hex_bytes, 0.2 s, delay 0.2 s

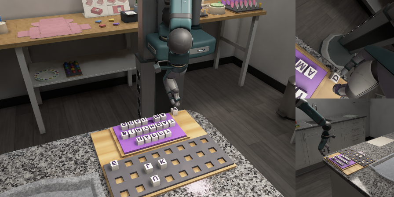R 95 499 753, 21 92 -33, -25 38 89, 15, tips 15 26 124, 15 68 126, 6 43 74. Base. Camera 561, 0 54 84, 100 0 0

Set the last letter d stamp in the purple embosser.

80C82E860800800800EC08088428008017B5800800800800800800800
